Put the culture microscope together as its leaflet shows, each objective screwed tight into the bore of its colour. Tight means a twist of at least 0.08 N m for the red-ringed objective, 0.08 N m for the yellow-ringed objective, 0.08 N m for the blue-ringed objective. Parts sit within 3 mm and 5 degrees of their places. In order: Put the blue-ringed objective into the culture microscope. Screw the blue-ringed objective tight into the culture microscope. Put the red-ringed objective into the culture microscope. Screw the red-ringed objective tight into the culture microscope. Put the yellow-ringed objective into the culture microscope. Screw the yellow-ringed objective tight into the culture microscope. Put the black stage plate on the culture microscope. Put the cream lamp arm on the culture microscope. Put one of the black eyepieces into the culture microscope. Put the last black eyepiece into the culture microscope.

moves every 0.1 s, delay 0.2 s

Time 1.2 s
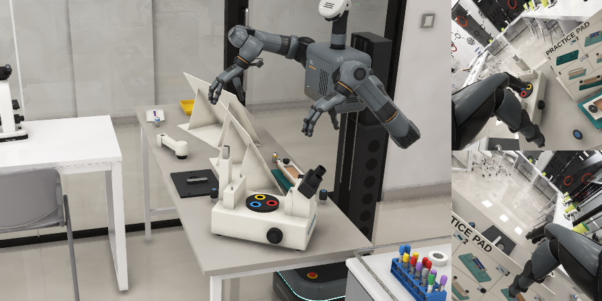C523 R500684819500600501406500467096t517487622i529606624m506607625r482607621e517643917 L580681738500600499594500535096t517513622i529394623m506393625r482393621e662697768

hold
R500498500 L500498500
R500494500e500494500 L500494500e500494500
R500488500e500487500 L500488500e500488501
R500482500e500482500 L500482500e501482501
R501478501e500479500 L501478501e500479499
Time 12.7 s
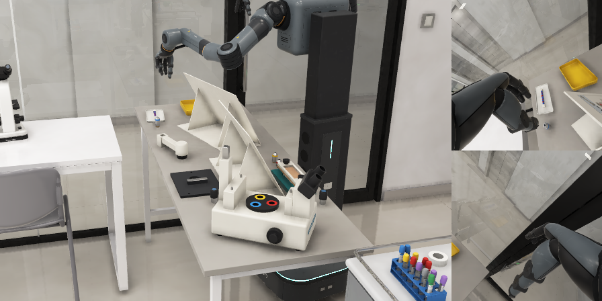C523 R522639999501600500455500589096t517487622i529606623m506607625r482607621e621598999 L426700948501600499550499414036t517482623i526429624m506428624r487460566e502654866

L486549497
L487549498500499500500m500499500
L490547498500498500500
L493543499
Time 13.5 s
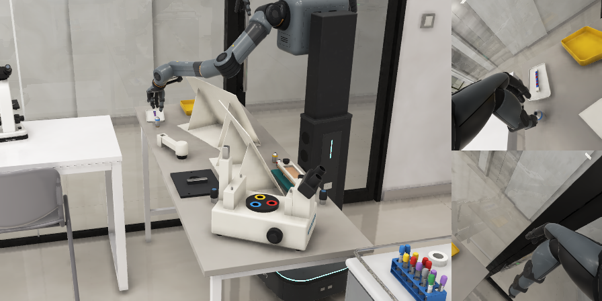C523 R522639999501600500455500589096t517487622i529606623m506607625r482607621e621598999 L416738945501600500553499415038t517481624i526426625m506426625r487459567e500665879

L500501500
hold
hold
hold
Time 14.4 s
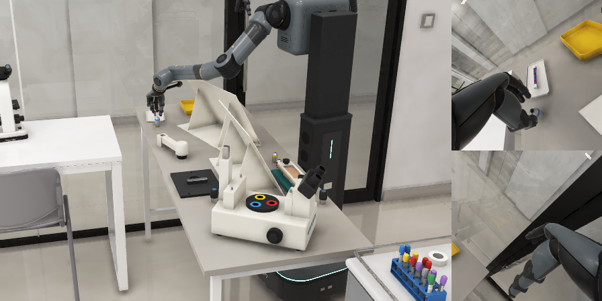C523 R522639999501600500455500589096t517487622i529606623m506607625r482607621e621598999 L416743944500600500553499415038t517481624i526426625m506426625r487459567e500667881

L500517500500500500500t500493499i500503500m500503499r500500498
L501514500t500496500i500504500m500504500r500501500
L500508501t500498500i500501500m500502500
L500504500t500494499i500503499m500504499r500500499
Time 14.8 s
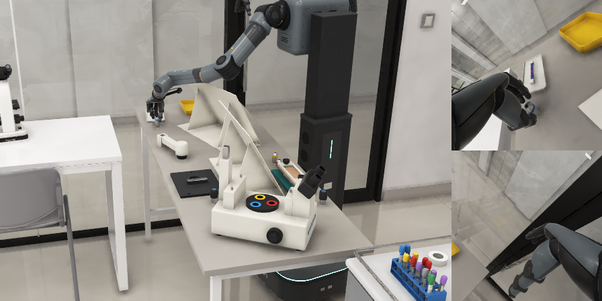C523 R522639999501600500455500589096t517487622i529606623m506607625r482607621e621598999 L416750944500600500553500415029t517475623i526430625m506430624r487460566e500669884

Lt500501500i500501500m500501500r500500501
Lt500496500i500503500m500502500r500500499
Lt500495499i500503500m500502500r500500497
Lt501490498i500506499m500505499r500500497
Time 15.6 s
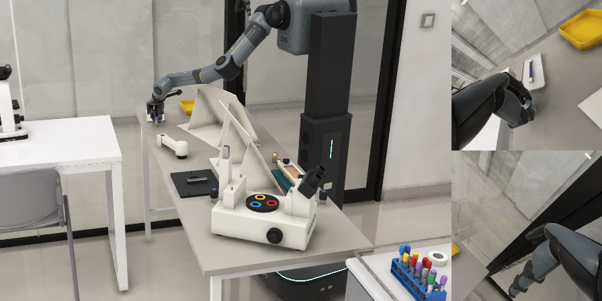C523 R522639999501600500455500589096t517487622i529606623m506607625r482607621e621598999 L416751944500600500553500415017t517468623i525435624m506435624r487460562e500669885

Lr500500497
Lm500505499
Lt500490497i500506498r500499498
L500499500
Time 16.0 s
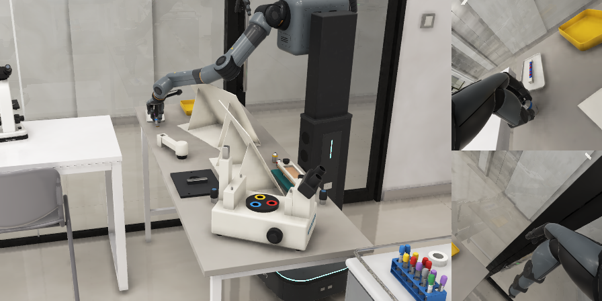C523 R522639999501600500455500589096t517487622i529606623m506607625r482607621e621598999 L416751944500600500553500415016t517469623i525435624m506436624r487460559e500669885

L500497500
L500493500t501489497m500506498r500499499
L500483499500499500500
L500472499500497500500
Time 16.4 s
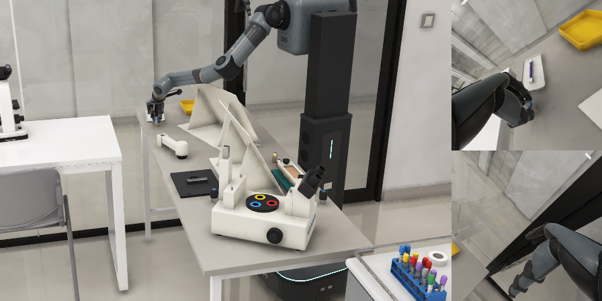C523 R522639999501600500455500589096t517487622i529606623m506607625r482607621e621598999 L416749944500600500553500415016t517469623i525436624m506436624r487459557e500669884

L499459503500493500500
L498452507500489500500
L496449512500488500500
L497449516500487500500
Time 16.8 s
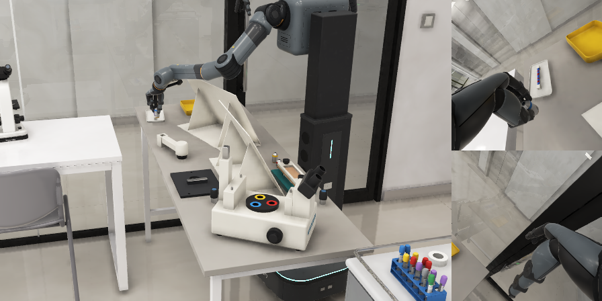C523 R522639999501600500455500589096t517487622i529606623m506607625r482607621e621598999 L415733945500600500561500421016t517469623i525436624m506436624r487458557e501665878

L498451520500487500500
L500453523499487499500
L502454526499487499500
L506455527500487500500
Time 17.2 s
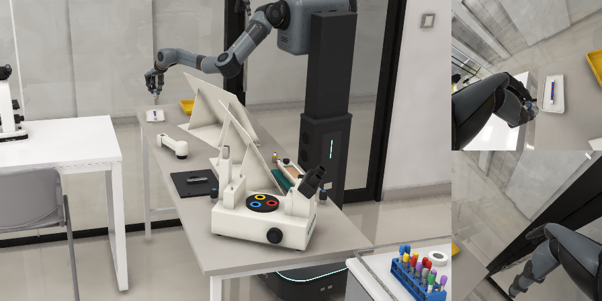C523 R522639999501600500455500589096t517487622i529606623m506607625r482607621e621598999 L415712954500600500575500434016t517469623i525436624m506436624r487458557e500664878

L511455528500487500500
L516457528500488500500
L520459527500488500500
L525461526499487499500
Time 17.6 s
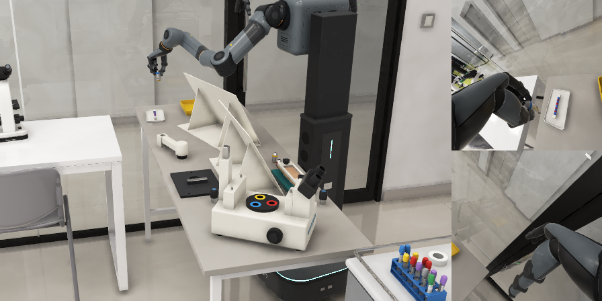C523 R522639999501600500455500589096t517487622i529606623m506607625r482607621e621598999 L420691967499600500588501452016t517469623i525436624m506436624r487458557e495664884

L529463524499487499500
L533464522500488500500
L536468519500488500500e489496518
L535473515499489499500
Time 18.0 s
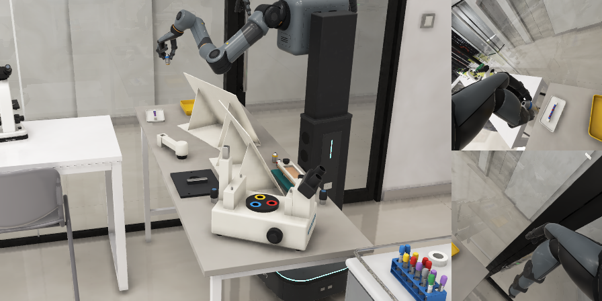C523 R522639999501600500455500589096t517487622i529606623m506607625r482607621e621598999 L433675977499600501595501470016t517469623i525436624m506436624r487458557e490664891

L527481510499492499500
L518489506499495499500
L509495503
hold
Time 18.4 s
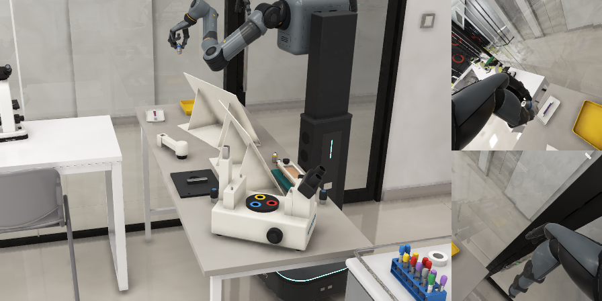C523 R522639999501600500455500589096t517487622i529606623m506607625r482607621e621598999 L443668981499600500598500481016t517469623i525436624m506436624r487458557e487663898

hold
hold
B499500499
B491500489
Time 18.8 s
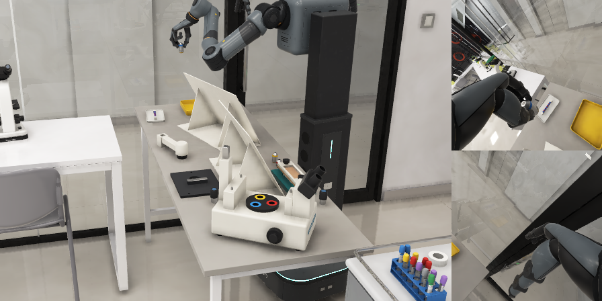C523 R522639999501600500455500589096t517487622i529606623m506607625r482607621e621598999 L444668981500600499598500481016t517469623i525436624m506436624r487458557e487663898

B479501472
R503498497 L503498498t502489497i500505499r500499500 B469501457
R507496495 B468501457
B477501470
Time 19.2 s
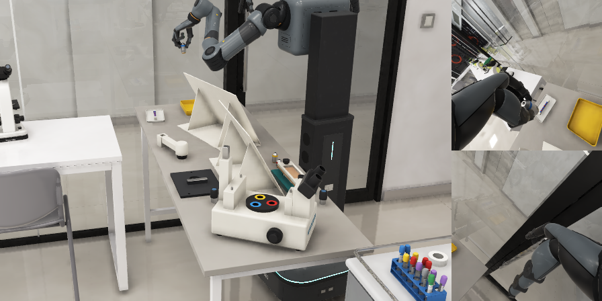C523 R532639999501600500462501592096t517487622i529606623m506607625r482607621e632598999 L450669986501600499597499474016t517469623i525436624m506436624r487458557e489663899

B489500487
R493504506 L494504504 B489500501
B479500505
B466500503
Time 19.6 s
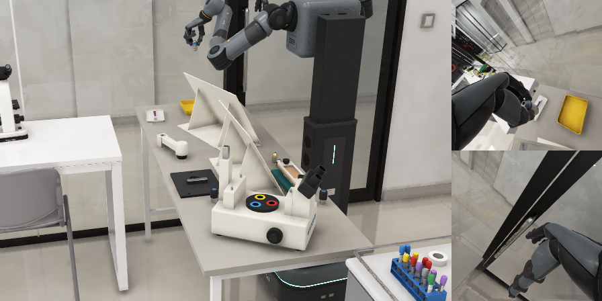C523 R545638999500600500467500594096t517487622i529606623m506607625r482607621e641597999 L459667986499600499595500468016t517469623i525436624m506436624r486457557e491662899

B455500500
L510492485502500501500 B446500500
B440500499
B436500499
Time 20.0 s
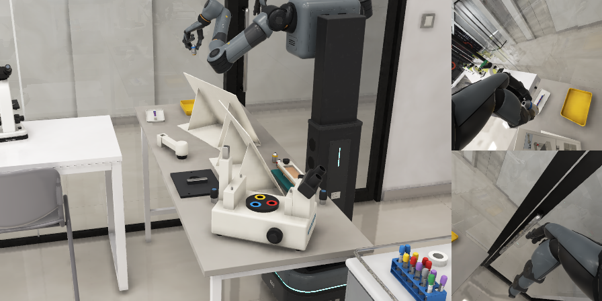C523 R548640999501600499466501594096t517487622i529606623m506607625r482607621e647597999 L462669971500600499595499469016t517469623i525436624m506436624r486457557e498663879

B436500499
B439500500
B445500500
B454500500
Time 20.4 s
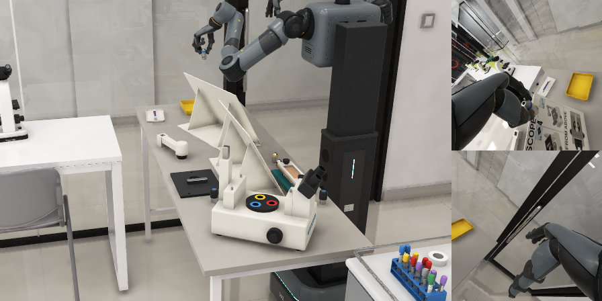C523 R560637992500600501466499594096t517487622i529606623m506607625r482607621e656597979 L474667939500600501595501469016t517469623i525436624m506436624r486457557e506663855

B464500499
B475500500
L501498497 B488500500
B495500504
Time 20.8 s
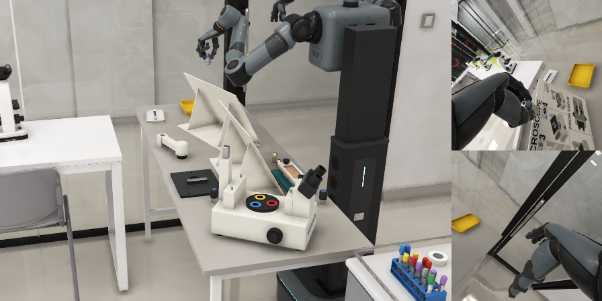C523 R565639981501600500467500594096t517487622i529606623m506607625r482607621e662598964 L479668927500600500595500469016t517469623i525436624m506436624r486457557e512663840

B496500512
B492500523
R499500499 B487500533
L501497492 B482500542
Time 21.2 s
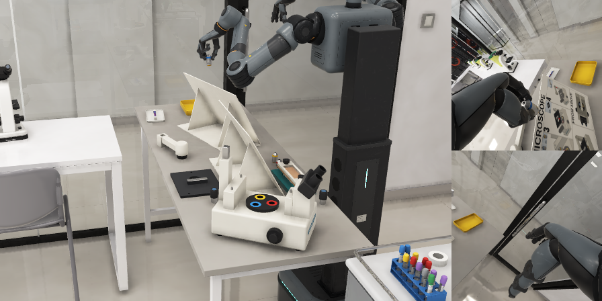C523 R560640977501600499463501593096t517487622i529606623m506607625r482607621e659598962 L476669920500600499596499473016t517469623i525436624m506436624r486457557e513663834

B479499549
R501497494 B476499557
L500500500 B473499563
B470498569
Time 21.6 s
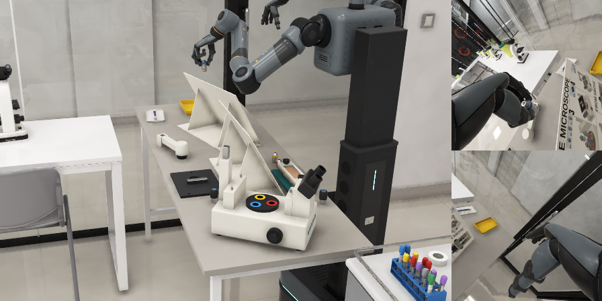C523 R548638956501600501451500587096t517487622i529606623m506607625r482607621e647597957 L473668889500600500599500486016t517469623i525436624m506436624r486457557e521663810

R500500501 B468498575
L502498497 B466498578
B465497579
B464497583
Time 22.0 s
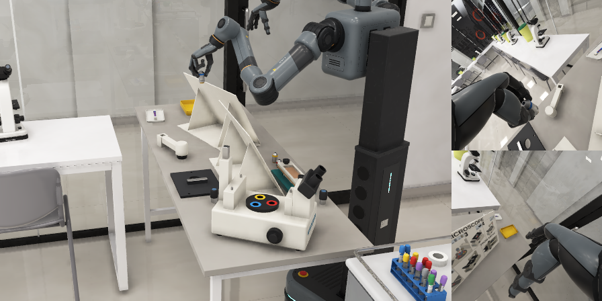C523 R531639921501600500431500573096t517487622i529606623m506607625r482607621e630597947 L475668837500600500599500510016t517469623i525435624m506436624r486457557e539663775

B464497583
B465497580
B466497578
B467497574
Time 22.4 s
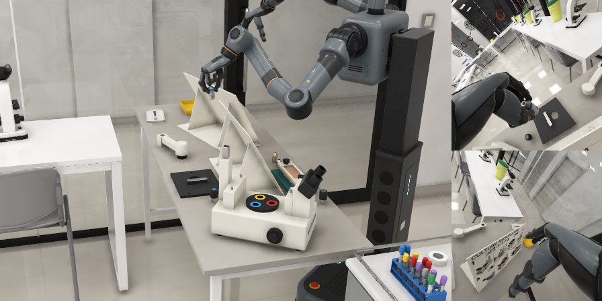C523 R525639881501600501415500553096t517487622i529606623m506607625r482607621e613597930 L491668786500600500594500535016t517469623i525436624m506436624r486457557e568663742

B468498570
B471498564
R501500502 B474498559
B477498553
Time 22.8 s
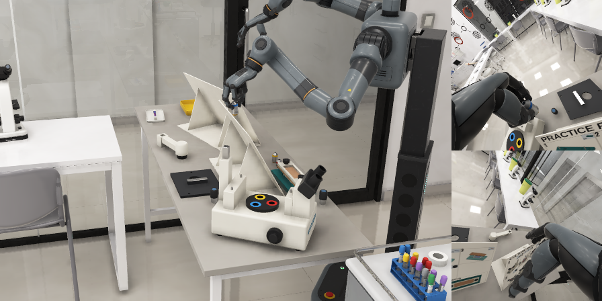C523 R528638846500600501406500534096t517487622i529606623m506607625r482607621e603597913 L514668747500600500585500553016t517469623i525436624m506436624r486457557e599663719

R499501503 B480499543
L498500502 B484499534
L498500503 B488499526
B493499519
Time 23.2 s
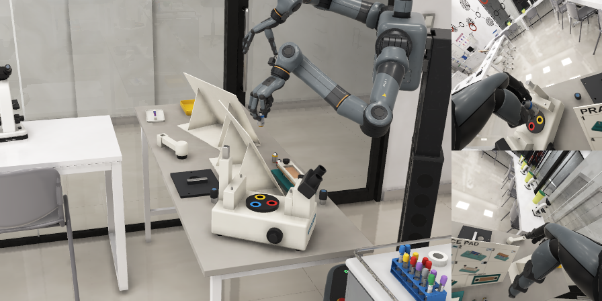C523 R532638829500600501403500523096t517487622i529606623m506607625r482607621e599597901 L530668728500600500578500563016t517469623i525436624m506436624r486457557e622663709

R499501503 L498500502 B497499509
R498501503 L498500502
Lt500489497i500505499m500506497
hold
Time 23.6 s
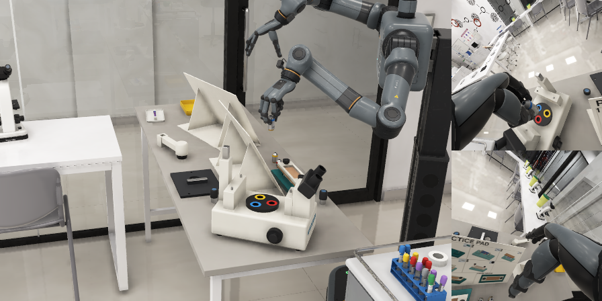C523 R533639824500600501402500520096t517487622i529606623m506607625r482607621e598598899 L535668723500600500576500565016t517469623i525435624m506436624r486457557e627663707

hold
hold
L498505493500496500500 B500500500
L494511487500492500500
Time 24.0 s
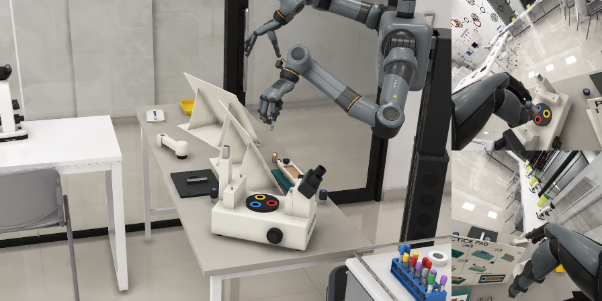C523 R533639824500600501402500520096t517487622i529606623m506607625r482607621e598598899 L535668724500600500576500565016t517469623i525436624m506436624r486457557e627663707

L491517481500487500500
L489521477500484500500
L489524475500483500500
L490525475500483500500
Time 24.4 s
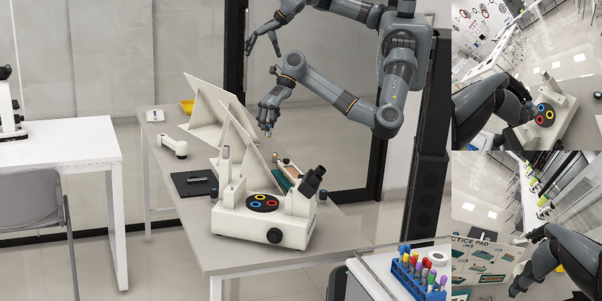C523 R533639824500600501402500520096t517487622i529606623m506607625r482607621e598598899 L530676714500600500561500580016t517469623i525436624m506436624r486457557e626664708

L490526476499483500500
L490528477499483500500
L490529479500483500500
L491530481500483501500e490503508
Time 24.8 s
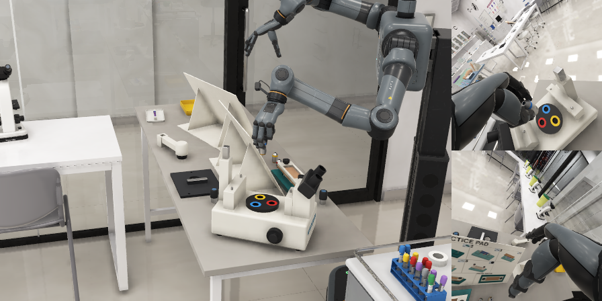C523 R533639824500600501402500520096t517487622i529606623m506607625r482607621e598598899 L526688704501600500538500592010t517465622i525437624m506439623r486457557e622666711

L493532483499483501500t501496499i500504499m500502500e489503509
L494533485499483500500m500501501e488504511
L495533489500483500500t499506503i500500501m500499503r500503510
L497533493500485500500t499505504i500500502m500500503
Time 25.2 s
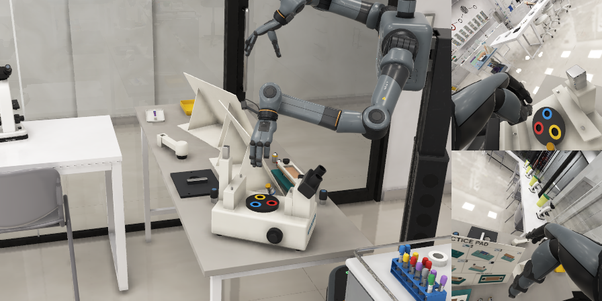C523 R533639824500600501402500520096t517487622i529606623m506607625r482607621e598597899 L523702696500600500513500599000t518458620i525442623m506443622r486457557e617667715

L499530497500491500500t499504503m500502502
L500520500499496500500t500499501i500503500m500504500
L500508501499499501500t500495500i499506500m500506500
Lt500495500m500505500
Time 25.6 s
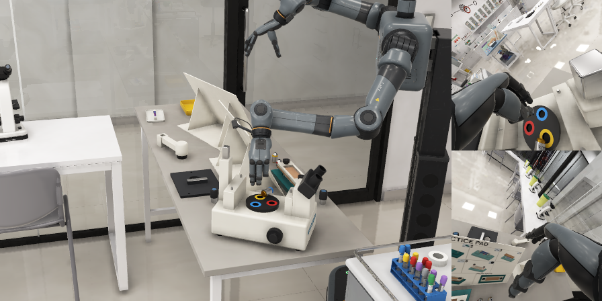C523 R533639824500600501402500520096t517487622i529606623m506607625r482607621e598597899 L522713695500600500501500600002t517462624i524443625m506445625r487460567e614670720

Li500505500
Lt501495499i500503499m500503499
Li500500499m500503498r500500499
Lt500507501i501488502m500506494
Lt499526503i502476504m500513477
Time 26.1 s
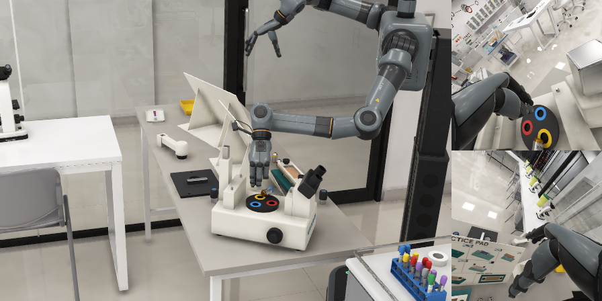C523 R533639824500600501402500520096t517487622i529606623m506607625r482607621e598597899 L522713695500600500501500600000t517458624i524446625m506449625r487460567e614670720

Lt500538502i504462502m500511461r500500501
Lt501541498i504461497m500502459
Lt501530496i503473495
Lt500521495i501485496
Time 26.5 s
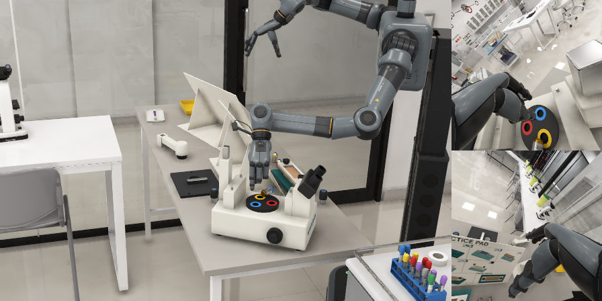C523 R533639824500600501402500520096t517487622i529606623m506607625r482607621e598597899 L522713695500600500501500600030t516486627i527416628m506462594r487460566e614670720

Lm500498497
hold
hold
Lt500501500
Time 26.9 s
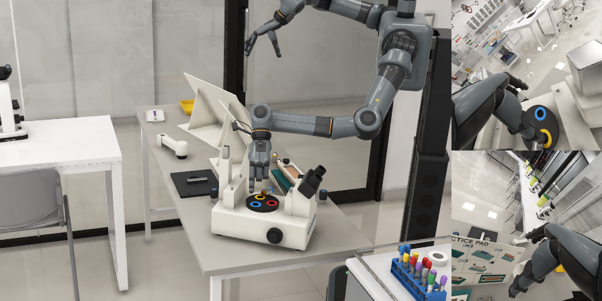C523 R533639824500600501402500520096t517487622i529606623m506607625r482607621e598597899 L522713695500600500501500600070t517512622i529395624m506456575r487460567e614670720

hold
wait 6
L502499502498506501500t500488502i499505501
L504498504496514503500t500483502i499511501
L506497506494521504500t500483502i499512501
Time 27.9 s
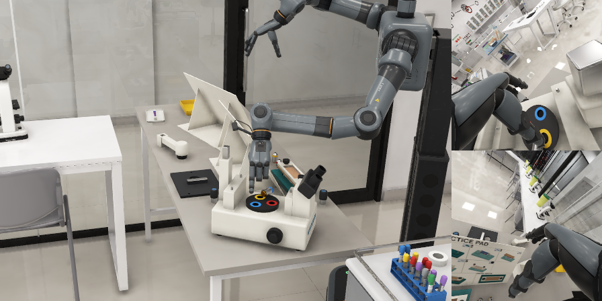C523 R533639824500600501402500520096t517487622i529606623m506607625r482607621e598597899 L522712695499600499505501600068t517511622i529396624m506456575r487460567e615670720

L507497508492526505500t500488500i499509499
L508497509491528504500t500488500i499508499
L508497509491528504500t500488500i499510500e534490479
L507497509490527503500t500493500i499512500e532486479
